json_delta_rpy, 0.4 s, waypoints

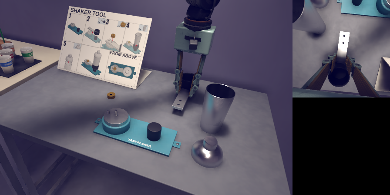R 721 -664 54, 0 0 -100, 3 100 0, 39. Camera 21 -746 467, 78 27 -56, 36 -93 5

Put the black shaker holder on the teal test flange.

{"arm": {"position": {"x": -73.6, "y": 30.1, "z": 40.6}, "rotation": {"roll": 0.5, "pitch": -0.1, "yaw": -26.3}, "grip": 0.17}}
